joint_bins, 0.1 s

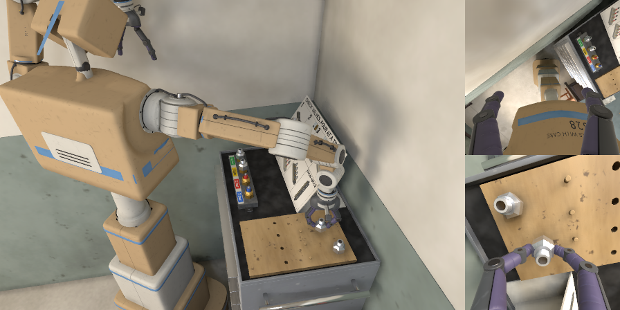R joints 69 87 -112 72 -48 11 -27, 189 -668 54, 0 0 -100, -27 96 0, 29, tips 0 -23 145, 0 23 146. L joints 166 -4 -126 87 -45 78 -81, 296 60 535, 0 0 -100, 0 -100 0, 126, tips 0 75 146, 0 -74 147. Torso joints 755. Base. Camera -552 -729 941, 69 36 -63, 42 -91 -6

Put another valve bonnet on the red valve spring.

129 129 130 129 125 127 127 29 128 128 128 128 128 128 128 128 128 128 128 128 128 255 128 128 128 128 128 128 128 128 128 128
